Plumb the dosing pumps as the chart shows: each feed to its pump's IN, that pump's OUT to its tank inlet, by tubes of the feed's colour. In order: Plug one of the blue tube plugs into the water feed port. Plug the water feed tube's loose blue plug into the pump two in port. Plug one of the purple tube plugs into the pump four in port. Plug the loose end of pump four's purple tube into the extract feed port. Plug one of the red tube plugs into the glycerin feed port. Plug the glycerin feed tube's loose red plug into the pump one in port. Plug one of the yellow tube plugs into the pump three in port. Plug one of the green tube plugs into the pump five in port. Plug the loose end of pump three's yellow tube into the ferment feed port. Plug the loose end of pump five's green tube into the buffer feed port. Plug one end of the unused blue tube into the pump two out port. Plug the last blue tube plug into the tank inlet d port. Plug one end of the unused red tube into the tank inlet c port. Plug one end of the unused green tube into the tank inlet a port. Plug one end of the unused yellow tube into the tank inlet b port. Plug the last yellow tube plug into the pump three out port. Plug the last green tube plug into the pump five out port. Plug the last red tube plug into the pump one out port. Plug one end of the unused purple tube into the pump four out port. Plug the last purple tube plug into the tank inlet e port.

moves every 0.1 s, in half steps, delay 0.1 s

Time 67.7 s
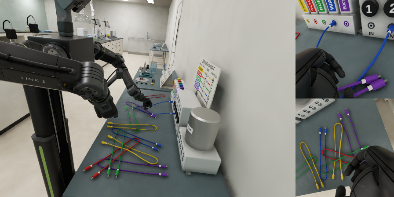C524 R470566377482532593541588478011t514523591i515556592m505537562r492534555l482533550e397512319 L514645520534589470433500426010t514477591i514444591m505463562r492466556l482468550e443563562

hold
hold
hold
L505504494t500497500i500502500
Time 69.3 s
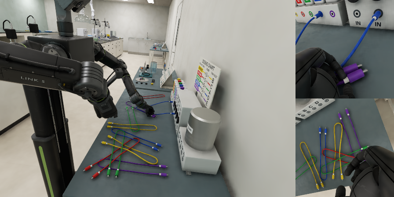C524 R470566377482532593542588478011t514523591i515556592m505537562r492534555l482533550e397512319 L519656512533589470433500425004t515473591i515448591m505464563r492466556l482467550e449572553

L495508496
hold
Lt500496499i500502500
Lt499494499i500505500
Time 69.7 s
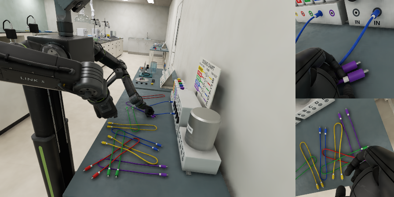C524 R470566377482532593542588478011t514523591i515556592m505537562r492534555l482533550e397512319 L519656511534590471433501425005t515473591i515447592m505464563r492466556l482467550e449573553

hold
Lt500497500i500501500
Li500499499
Lt500499500
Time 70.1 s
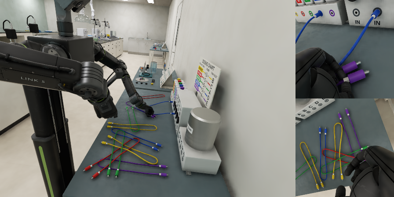C524 R470566377482532593542588478011t514523591i515556592m505537562r492534555l482533550e397512319 L519656512534590471433501425000t514467590i515448592m505464563r492466556l482467550e449573553

Lt500498500
Lt500497500
Lt500497500i499500500
Lt500497500
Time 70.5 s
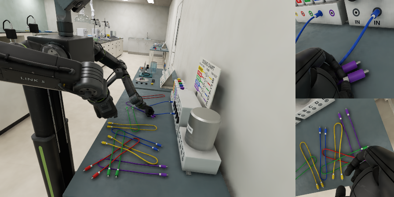C524 R470566377482532593542588478011t514523591i515556592m505537562r492534555l482533550e397512319 L519657511534590471433501425000t515465590i515447591m505464563r492466556l482467550e449573553

Lt500497500
Lt500497500
Lt500496500i500500501
Lt500500499
